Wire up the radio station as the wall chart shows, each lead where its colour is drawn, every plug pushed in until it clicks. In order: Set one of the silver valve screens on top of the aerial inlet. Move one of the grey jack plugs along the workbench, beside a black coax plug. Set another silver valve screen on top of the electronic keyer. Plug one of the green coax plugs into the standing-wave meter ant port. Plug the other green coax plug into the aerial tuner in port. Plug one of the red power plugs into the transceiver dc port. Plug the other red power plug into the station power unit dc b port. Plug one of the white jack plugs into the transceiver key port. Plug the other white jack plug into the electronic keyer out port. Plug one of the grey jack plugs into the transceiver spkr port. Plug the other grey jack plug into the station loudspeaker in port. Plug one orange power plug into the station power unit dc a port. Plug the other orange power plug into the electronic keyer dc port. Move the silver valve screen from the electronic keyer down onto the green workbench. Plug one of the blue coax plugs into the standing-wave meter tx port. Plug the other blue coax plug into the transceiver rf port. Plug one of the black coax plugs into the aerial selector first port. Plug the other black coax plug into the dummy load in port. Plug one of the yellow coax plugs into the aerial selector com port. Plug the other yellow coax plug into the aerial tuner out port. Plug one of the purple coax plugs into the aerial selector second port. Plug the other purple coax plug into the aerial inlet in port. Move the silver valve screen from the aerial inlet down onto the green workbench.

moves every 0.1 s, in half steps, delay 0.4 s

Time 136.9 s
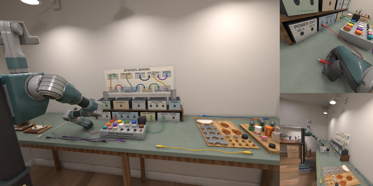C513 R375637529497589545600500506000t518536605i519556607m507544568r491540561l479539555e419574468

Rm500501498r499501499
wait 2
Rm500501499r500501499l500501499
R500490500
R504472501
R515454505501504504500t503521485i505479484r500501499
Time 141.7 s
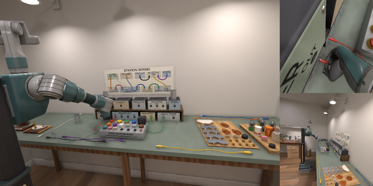C513 R405629558459579546584553484000t517537605i518557608m507545563r490543556l478542551e437565466

hold
R501498504t503514492i503484491
R500500500t501500500i500499500
R500500500t500499500i500501500
Rt500499500i500502500
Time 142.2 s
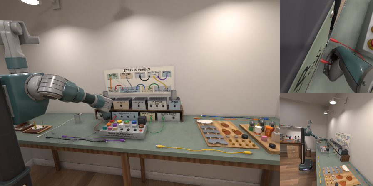C513 R406629559459579546583553484000t516537605i518557608m507545563r490543556l478542551e436565467

R498502499t500498500i500502500
Rt500498500i499502500
Rt501492501i499507499m500499504r500498503l500499503
Rt501492501i499506499m500500506r500499503
Rt501496500i500504499m500500506r500498506l501498506
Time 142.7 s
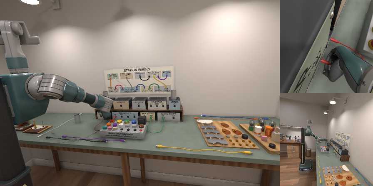C513 R406629560459579546584553485002t516535605i518559609m507545563r490543556l478542551e436565466

Rm500500506l500499503
R499498497t500502500i500499500m500499505r500500504l500500503
Rr500500502l500500502
Rm500499502r500500502
R499498497
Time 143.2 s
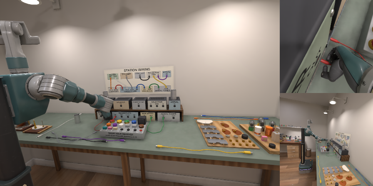C513 R406630559459579546584553484013t517527606i518566608m507545569r490541561l478540555e436565466

Rr500500502l501500501
Rr500499501
R491488490500492500500t500498500i500501500r500499501
R481468476499482497500l500499501
R467456467500466494500
R451458466501452490500
R437468469502444488500e517482500
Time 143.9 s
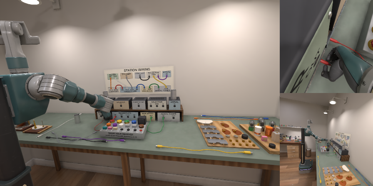C513 R406629559459579546584553485010t517529606i517565608m507543574r490541566l479540559e437565465

R430472471502440488500
R430476471504440489500
R430476471505440491500
R428478470505440491500
R427480472507440492500e499486508
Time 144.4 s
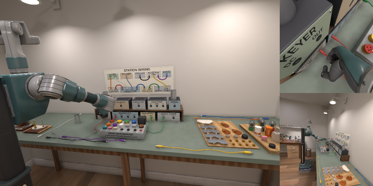C513 R397621552451581532587547512012t517527606i517566608m507543574r490540566l478539560e443563464

R425482471507440492500e499484510
R427482472509440493500e496486511
R425484471508440494500
R425486471510440497500
R425490471510440497500
